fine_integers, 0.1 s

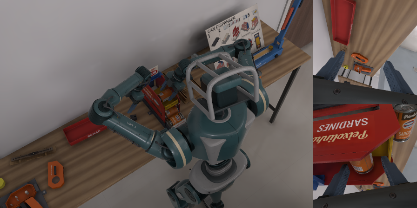R 424 -21 195, 14 49 -86, -99 -1 -16, 64. L 419 228 308, 12 50 -86, -99 -1 -15, 78. Base. Camera -443 569 1582, 50 -30 -82, -56 -83 -4
42400,-2113,19539,-19202,18240,3392,6416,41895,22783,30753,-19148,18312,3653,7839,0,0,0

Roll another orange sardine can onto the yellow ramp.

43159,-4213,23292,-20051,18476,2309,6416,41889,22781,30759,-19146,18313,3652,7839,-8,-4,0
